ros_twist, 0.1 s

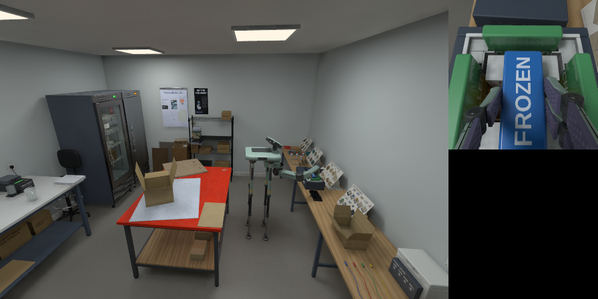R 731 70 966, 2 59 -80, 100 -2 1, 49. Base. Camera -295 -2616 2255, -8 94 -33, 100 8 0

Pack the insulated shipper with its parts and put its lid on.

twist: {linear: {x: -0.006, y: -0.003, z: -0.060}, angular: {x: 0.00, y: 0.00, z: 0.00}}
gripper: {position: 0.038}
cmd_vel: {linear: {x: 0.000, y: 0.000}, angular: {z: 0.00}}
